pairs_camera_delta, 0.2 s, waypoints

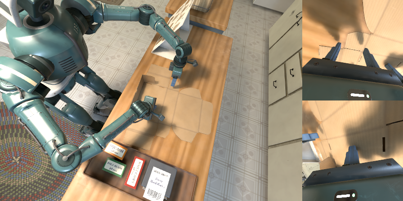R 16 33 827, 31 -2 95, -24 97 10, 0. L 134 -124 898, -10 55 83, -21 80 -56, 69. Base. Camera 762, 9 -46 -88

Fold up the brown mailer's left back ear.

R: position x=-2 y=+5 z=+10 rotation rx=-0.6 ry=-0.8 rz=+0.3 | L: position x=+6 y=+18 z=+19 rotation rx=-0.2 ry=+1.2 rz=+2.2 | base forward=-1 left=+0 turn_left=+0.0
